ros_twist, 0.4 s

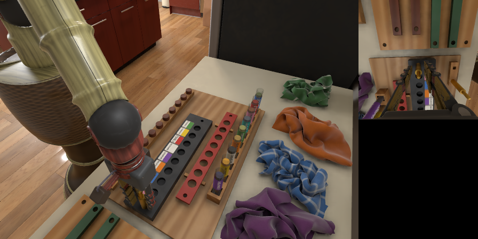R 576 -350 77, -1 0 -100, -98 20 1, 36. Camera 759 -543 595, -25 67 -70, 95 31 -4

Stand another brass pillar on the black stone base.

twist: {linear: {x: -0.007, y: 0.004, z: 0.117}, angular: {x: 0.00, y: 0.00, z: 0.00}}
gripper: {position: 0.036}
